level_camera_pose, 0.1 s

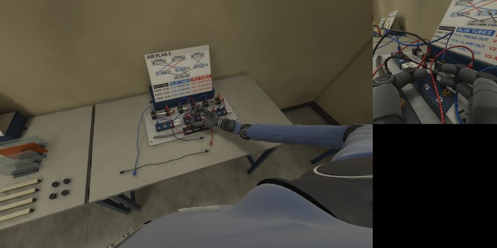R 35 772 651, -86 15 48, 47 -7 88, 27, tips 0 -27 159, 15 23 160, -15 23 160. Base. Head -16 53. Camera 829, 0 80 60, 100 0 0
R509693413414515548547493588027t500500500i500500500m500500500 B500500500 E500500

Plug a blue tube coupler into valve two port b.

R515692409414515548547492588027t500501500i500501500
